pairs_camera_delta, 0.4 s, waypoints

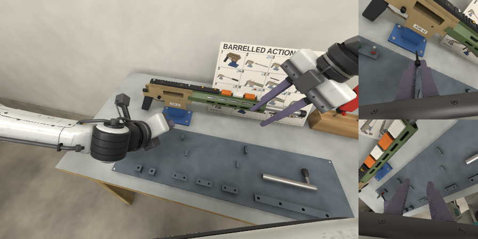R 228 -13 421, -35 49 80, 42 85 -33, 38. L -37 20 521, 35 -8 93, 83 -43 -35, 12. Base. Head -6 51. Camera 1342, 0 -63 -78

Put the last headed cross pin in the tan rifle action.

R: position x=+0 y=+0 z=+0 grip=+1 | L: position x=+24 y=-46 z=+33 rotation rx=+23.5 ry=+3.4 rz=+6.1 grip=-12 | base forward=+0 left=+0 turn_left=+0.0
